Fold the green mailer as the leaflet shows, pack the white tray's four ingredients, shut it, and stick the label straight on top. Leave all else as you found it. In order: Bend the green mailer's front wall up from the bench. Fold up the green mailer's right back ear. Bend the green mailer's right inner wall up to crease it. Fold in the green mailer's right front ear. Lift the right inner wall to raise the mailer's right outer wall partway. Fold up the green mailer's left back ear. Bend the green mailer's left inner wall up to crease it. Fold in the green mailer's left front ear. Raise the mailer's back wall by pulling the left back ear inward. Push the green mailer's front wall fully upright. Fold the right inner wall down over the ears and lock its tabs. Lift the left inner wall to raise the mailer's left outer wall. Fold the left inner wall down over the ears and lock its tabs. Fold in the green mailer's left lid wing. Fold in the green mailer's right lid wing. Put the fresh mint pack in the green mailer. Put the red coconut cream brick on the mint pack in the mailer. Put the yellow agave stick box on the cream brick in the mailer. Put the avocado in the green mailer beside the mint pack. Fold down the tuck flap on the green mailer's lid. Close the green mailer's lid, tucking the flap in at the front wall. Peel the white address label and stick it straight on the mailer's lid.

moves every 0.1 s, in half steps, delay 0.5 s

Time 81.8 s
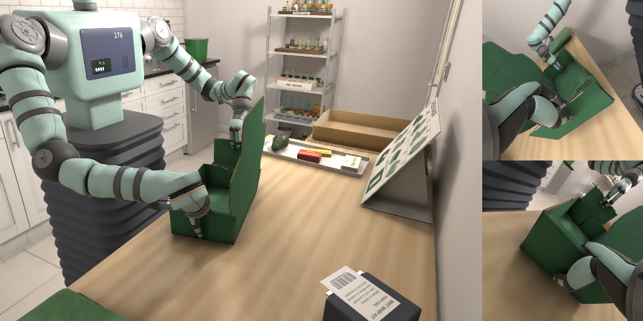C524 R481627423501600501528499596004t512532603i516547603m504549603e407575412 L499599501501600500510500599000t512469604i519458604m503456605e472573586

L499454508490500500500t501514500i500485501m501486500
L503462520480502503500t501517500i500481501m501483500
L506476531470504503500t501518500i499480500m502484500e460516533
L507484535465506504500t500515500i499483500m501485500e448526530
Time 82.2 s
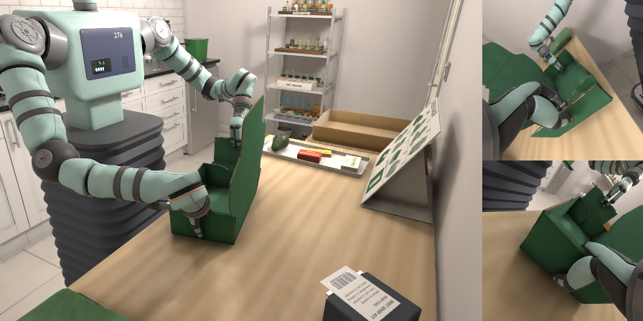C524 R481627423501600501528499596004t512532603i516547604m504549603e407575412 L500596502501600500510500600003t512470604i518455604m501453605e473571587

L508490537465506504500m501490500
L509502541465506504500
L509522544466508506500
L507550535471508505500
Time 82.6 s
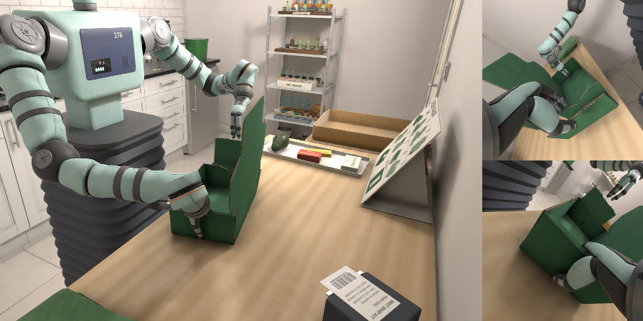C524 R481627423501600501528499596004t512532603i516547604m504549603e407575412 L500588506499599485511515598039t513487604i518435606m502435605e470571593

L503572520480506503500
L498570501490504500500
L495554486497502500500
L495528486
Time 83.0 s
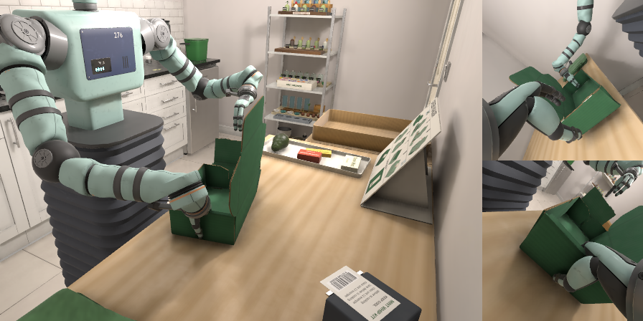C524 R481627423501600501528499596004t512532603i516547604m504549603e407575412 L502589514494591460515541590059t512496604i517425605m503425605e459576598

hold
hold
hold
hold
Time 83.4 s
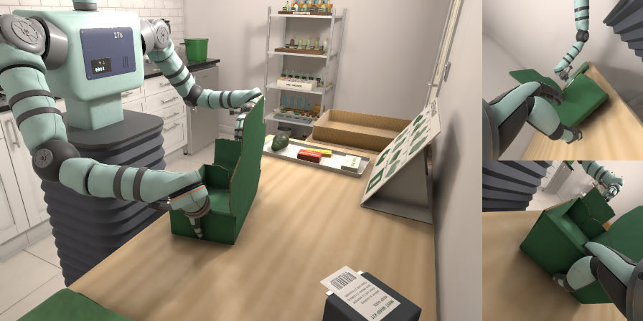C524 R481627423501600501528499596004t512532603i516547604m504549603e407575412 L503604515491586450517551584059t512497604i517425605m503425605e452583594

hold
hold
hold
L497498482498500501500
L493496465496500501500e500514474
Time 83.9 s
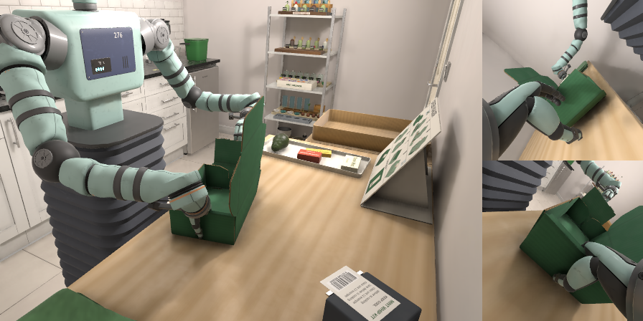C524 R481627423501600501528499596004t512532603i516547604m504549603e407575412 L502605515491586451517550585059t512497604i517425605m503425605e452583593

L489490450491500502500e498518464
L486482440484500502500
L483484432482500503500
L482494428482500503500
L484502429484500502500
L483510435487500503500
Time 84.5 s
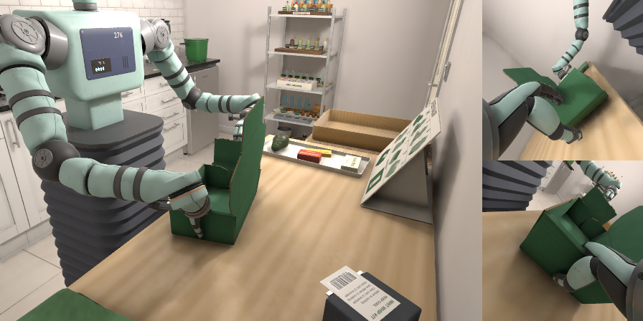C524 R481627423501600501528499596004t512532603i516547603m504549603e407575412 L501605510491585448517552583059t512497604i517425605m503425605e452585588

L485516444i501500500
L488520451503500498500
L491522459515500496500
L494524466522498496500
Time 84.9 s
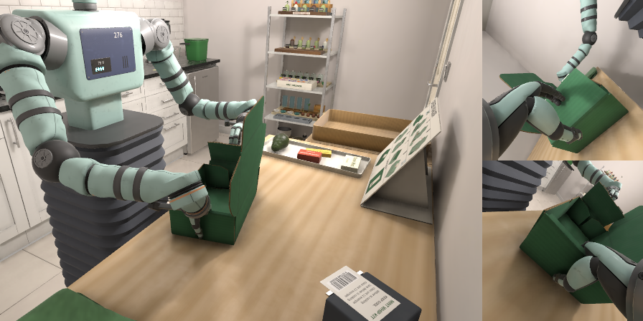C524 R481627423501600501528499596004t512532603i516547604m504549603e407575412 L498602495488577438516563576059t512497604i517425605m503425605e450590578

L497514480515498496500i499500500
hold
hold
hold
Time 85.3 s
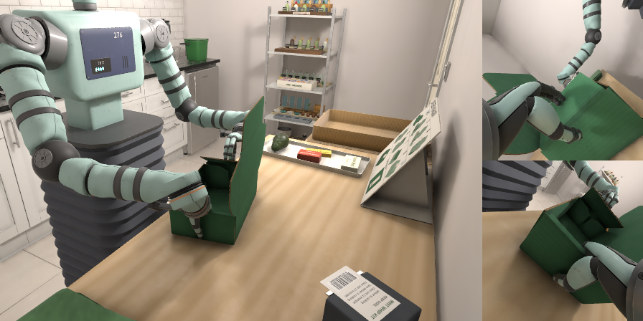C524 R481627423501600501528499596004t512532603i516547604m504549603e407575412 L495607483488576437516565575059t512497604i518425606m503425605e450591570

L499502498513500497500t500498500i500505500m500506500e509498498
L499504496528500494500i500511500m500511500
L499506496535500493500i500503500m500506500
L499506496535502493500t501490500m500499500
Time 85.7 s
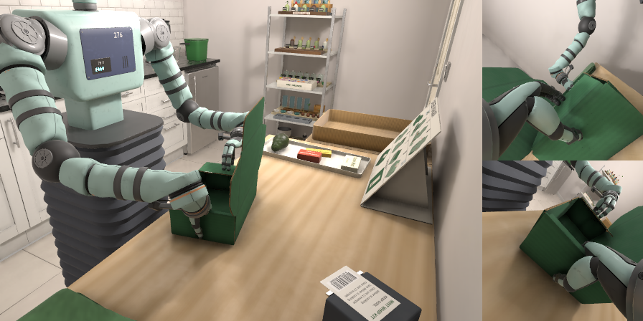C524 R481627423501600500528499596004t512532603i516547604m504549603e407575412 L495610480490582443516558580060t512497604i518425605m503425605e451591569

L498508497534502494500t501491501i500498500
L499508498531500494500t500493500
L500508500524498495500t500494500i500505500m500504500
Rt507529484 L500510503518500497500i500506500m500505500
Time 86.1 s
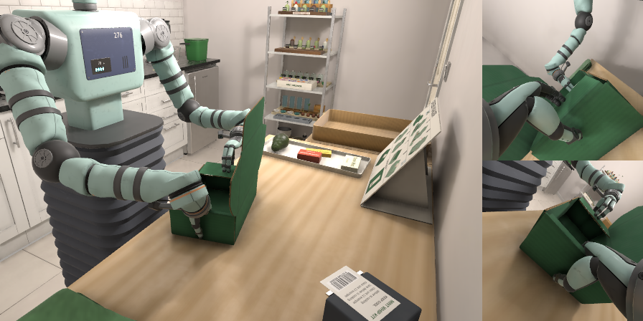C524 R481627423501600500528499596004t512532603i516547604m504549603e407575412 L495611480492589455518546587054t512497604i517431606m503430605e455589569

L500512503512500499500t500496500m500506500
L501512504506500498500t500495499i500505499m500505499
L499514506504500499500t500495499i500505499m500505499
L499516506504500499500t500495500i500505500
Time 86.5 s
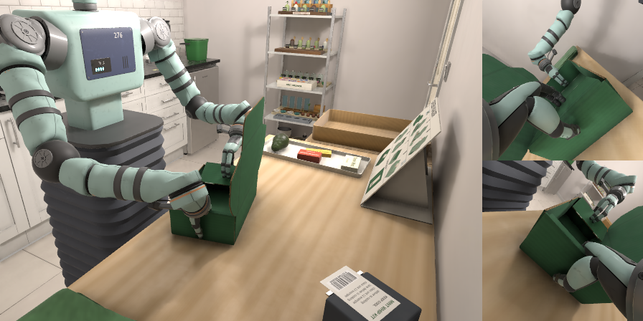C524 R481627423501600500528500596004t512532603i516547604m504549603e407575412 L495613480497597477520523595048t513489605i517429606m503428605e461586569

L500518503504500499500t500496500i500504500m500503500e492506493
L498518504504500499500t500496500
L498518504504500499500t500496499i500504499m500503500
L500518503504500499500t500496499
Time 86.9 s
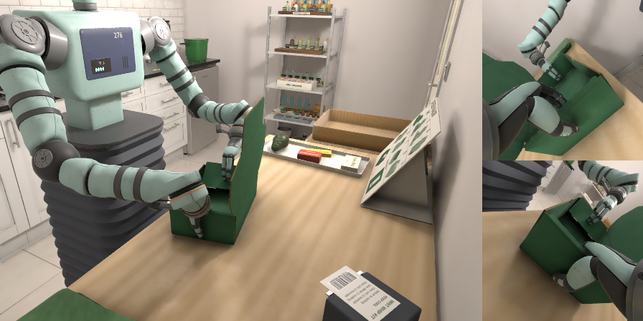C524 R481627423501600500527499596004t513532603i516547604m504549603e407575412 L495616481498599484520516597038t513485604i517435605m503434605e462586569

L500512503504500499500t500496499i500505499m500503500
Lt500496499i500505500m500503500
Lt500495499i500506500m500504500
R500498500500500500500 L500498500500500500500
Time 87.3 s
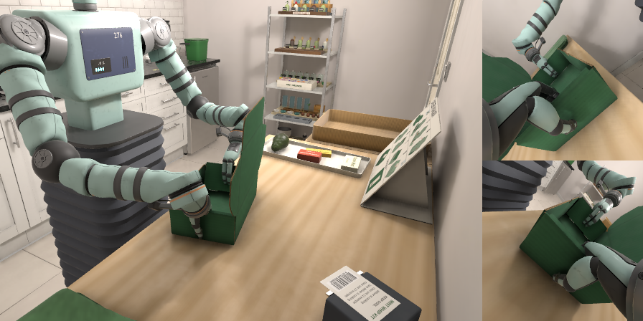C524 R481627423501600500527499596004t513532603i516547604m504549603e407575412 L495620482499599487520513597030t513480604i517438605m503437604e461587568

Lt501493499i500508499m500505499
Lt501491498i500508498m500505499
Lt501490498i500508498m500505499
Lt501488497i500509498m500506499
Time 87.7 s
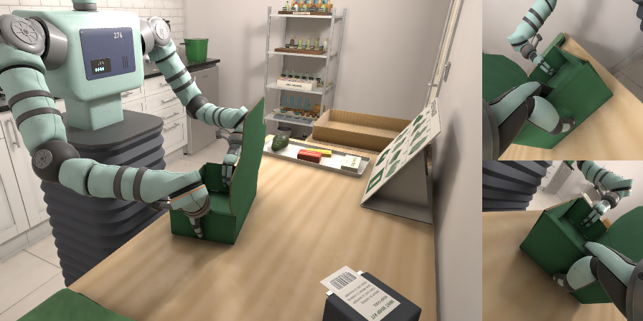C524 R481627423501600500527499596004t513532603i516547604m504549603e407575412 L495622483499599489520511597026t513476603i517439605m503438605e461587568

Lt501487497i500509498
Lt501486496i499510498m501506499
L498502504t501485495i499511497m501507498
L499506506501500502500t501484495i499512497
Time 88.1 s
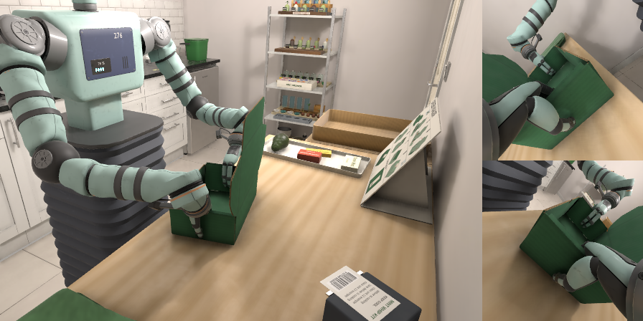C524 R481627423501600500527500596004t513532603i516548604m504549603e407575412 L495622483499599489520511597023t513476603i518441605m503440605e461587568

L499510506504500502500t502484495i500513497m500508498
L498512504
L498514501t502484495i500513497m500508498
L498514501t502484494i500513496m500507498
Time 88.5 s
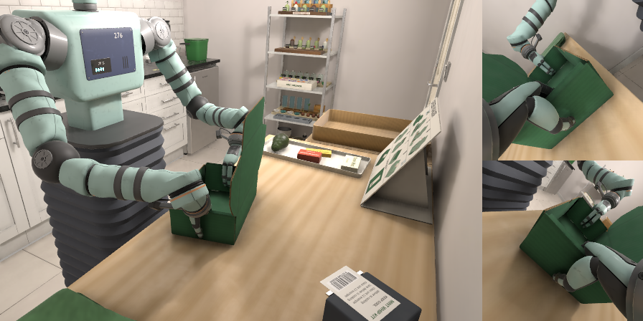C524 R481627423501600500527500596004t513532603i516548604m504549603e407575412 L496622483499599489520511597021t513475603i518442605m504441605e461587568

L497512502t502482493i499512496m500506498
L497512502t502482493i499512496m500506499
Lt502482493
Lt503482492i500512495m500505498
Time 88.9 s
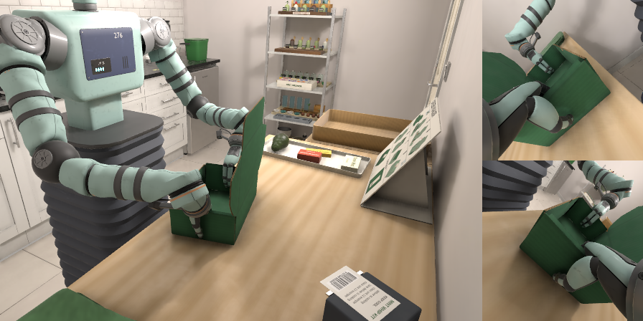C524 R481627423501600500527500596004t513532603i516548604m504549603e407575412 L496623484498600491520509598012t513470602i518446604m504445604e461587568

hold
Lt503481491i500512495m500505498
hold
Lt503481491i499512495
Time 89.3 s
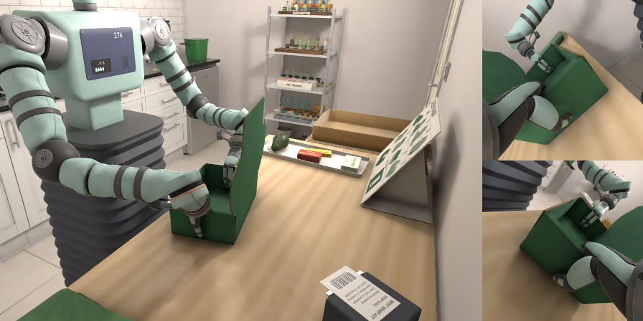C524 R481627423501600500527500596004t513532603i516548604m504549603e407575412 L496624484498600491520509598006t513467602i517450603m503448604e461587568

Lt503483493i499511496
L496512495t502486494i500509497m501504499
L496518495t502487495i500508497m501503499
L495526494t502487495
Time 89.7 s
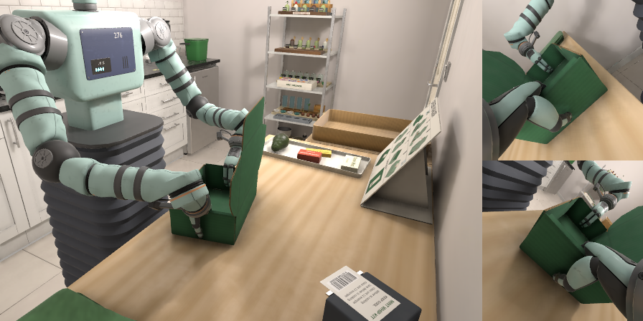C524 R481627423501600500527500596004t513532603i516548604m504549603e407575412 L496624485498600491520509598004t513466601i518451603m503449603e461587568

L496526495t502488495m500502499
L496526498i500505499
L496528498t502486495
L497530500t502486495
hold
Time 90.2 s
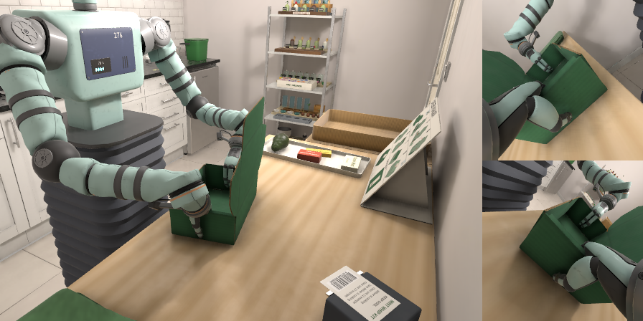C524 R481626423501600500527500596004t513532603i516548604m504549603e407575412 L496625484498600491520510598004t513468602i517451603m504450603e461587568

L497526500t502486495
hold
hold
hold
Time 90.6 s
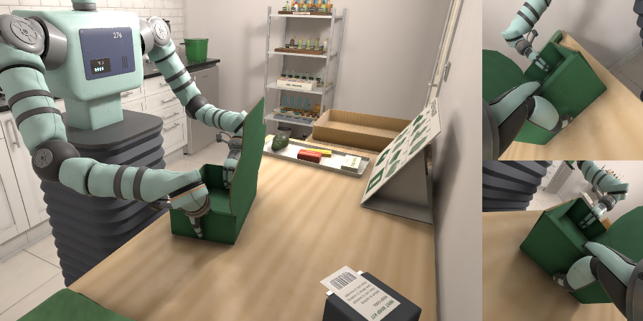C524 R481626423501600500527500596004t512532603i516548604m504549603e407575412 L496626484499600491520509598005t513470602i517453603m504451603e460587567

R500510500t504520491i501488495m500496498 L497524500t501491497i500502499
R500520500t501505498i500497499m500499499 L497522500t500498499i500501500
R500522500t500499500i500501500m500501500 L497524500498500501500t500501500i500499500m500499500
R499524498t500499500i499502500m500502501 L498526501t500501500i500498500m500498500
R499524498t500499500i499503500m500503501 L498526501t501501500i500497500m500497500
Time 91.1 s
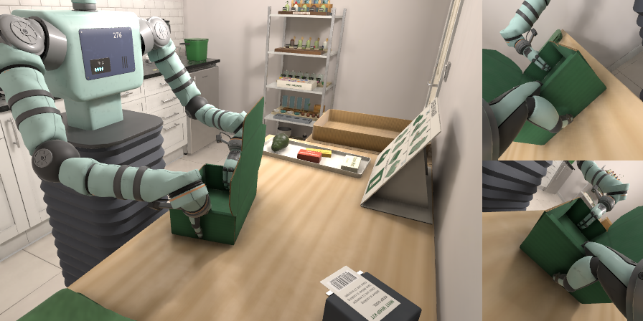C524 R481626423501600500527500596004t512532603i516548604m504549603e407575412 L496627484499600492520508598005t512470603i517453603m504451602e461587567

Rt500499499i499503500m500503500 L500526503t501501500i500497500m500497500
Rt500492500i500508501m500508501 Lt501507500i500492501m500492501
Rt501484500i501514501m500514501 Lt501514501i500487502m500488502
Rt501484501i502512501 Lt501514501i500487502m500489502
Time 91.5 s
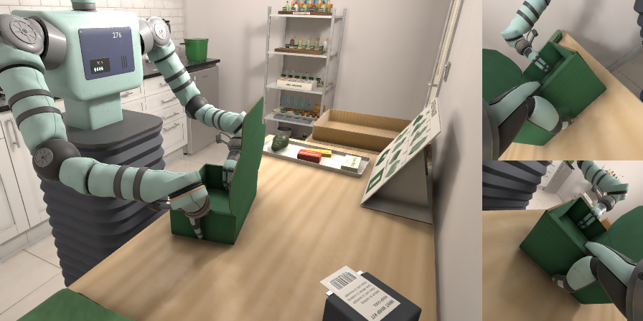C524 R481627423501600500528500596008t512529603i516549604m504550603e407575413 L495627484499600491520509598009t512473603i517452603m504450602e461587567

Rt500491501m499507501 Lt500508501m500492501
Rt500497501i501503500 Li501495501m500496501
hold
Ri500501500
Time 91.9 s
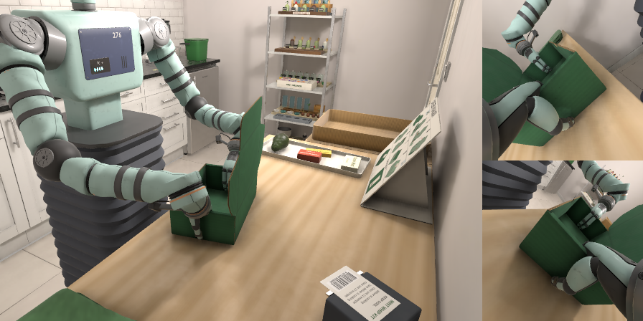C524 R481628424501600500527500596023t512522603i516557605m504558604e408575413 L495627484498600491520509598023t513479603i517444604m504443603e460587567

R498510494 L501514502
R498498494 L501502502
R497480492513500497500 L501484502498500501500
R497460492526500495500 L501464502491500502500
